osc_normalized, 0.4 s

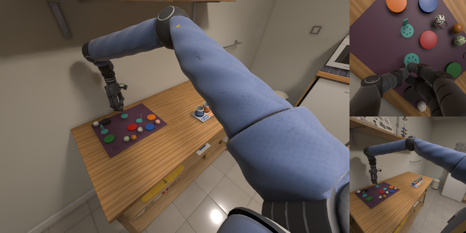R 918 -2 106, -12 -2 -99, -87 49 9, 0, tips 0 -8 175, 15 7 177, -15 4 177. Base. Head -24 40. Camera 136 -38 627, 70 -31 -64, -41 -91 0

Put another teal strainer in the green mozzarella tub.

[0.005, 0.000, 0.043, 0.000, 0.000, 0.000, 1.00, 0.000, 0.000, 0.000, 0.000, 0.000, 0.000, 0.000, 0.000, 0.000, 0.000, 0.000, 0.000, 0.000, 0.000]
